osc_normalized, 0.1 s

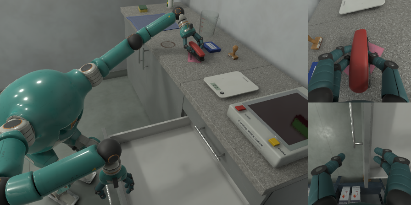R 565 -225 153, 0 0 -100, 71 71 0, 70, tips 0 -45 146, 12 43 147, -12 43 147. L 589 631 328, 67 -37 -65, -66 -70 -28, 19, tips 0 19 144, 12 -24 146, -12 -10 146. Camera 840 -555 927, -30 70 -65, 91 41 3

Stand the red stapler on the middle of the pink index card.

[0.000, 0.000, 0.000, 0.000, 0.000, 0.000, -0.10, 0.000, 0.000, 0.000, 0.000, 0.000, 0.000, 0.000, 0.000, 0.000, -0.004, 0.001, -0.021, -0.010, 0.012, -0.006, 0.93, 0.000, 0.000, 0.000, 0.000, 0.000, 0.000, 0.000, 0.000, 0.000]
